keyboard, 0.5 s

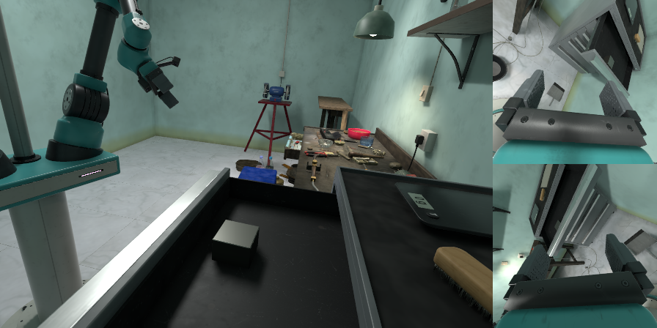R -504 62 392, 80 44 -40, -59 63 -50, 94. L -239 97 854, 71 61 -36, 6 -55 -83, 94. Camera 329, 2 34 94, 100 -7 0

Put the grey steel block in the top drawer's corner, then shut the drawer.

L> d42 f5 s72 i2 e21 l2
